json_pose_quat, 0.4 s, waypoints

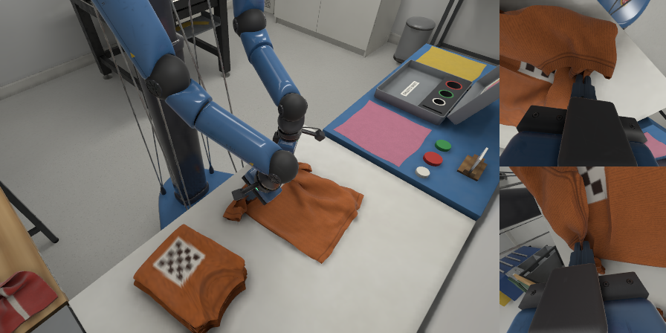R 399 -94 34, -45 0 -89, 89 -1 -45, 4. L 389 82 20, 0 0 -100, -45 89 0, 3. Base. Camera 761 -463 738, -47 47 -75, 72 70 0
{"right": {"position": [0.399, -0.094, 0.034], "rotation": [0.164, -0.691, -0.684, 0.165], "gripper": 0.004}, "left": {"position": [0.389, 0.082, 0.020], "rotation": [0.002, -0.230, 0.973, -0.002], "gripper": 0.003}, "base": [0.000, 0.000, 0.000]}

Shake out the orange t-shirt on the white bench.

{"right": {"position": [0.386, -0.094, 0.052], "rotation": [0.112, -0.702, -0.694, 0.112], "gripper": 0.006}, "left": {"position": [0.388, 0.087, 0.039], "rotation": [0.000, -0.321, 0.947, 0.001], "gripper": 0.000}}
